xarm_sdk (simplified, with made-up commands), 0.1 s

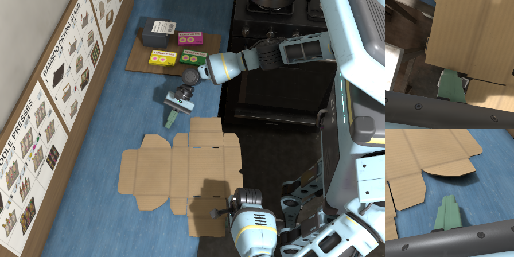R 614 -158 823, 36 69 -63, 92 -15 36, 0. L 338 201 801, 20 4 -98, 16 -99 0, 0. Base. Camera 372 657 2048, 10 -55 -83, -99 -16 -1
right.set_servo_cartesian([614.4, -157.9, 823.4, 150.4, -43.6, 102.2])
right.set_gripper_position(0)
left.set_servo_cartesian([338.1, 201.5, 800.7, -179.8, -12.0, 9.1])
left.set_gripper_position(0)
base.move(0.0, 0.0, 0.0)

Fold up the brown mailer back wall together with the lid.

right.set_servo_cartesian([613.9, -157.7, 822.6, 150.5, -43.6, 102.2])
left.set_servo_cartesian([352.7, 211.2, 800.7, -179.8, -12.0, 5.6])
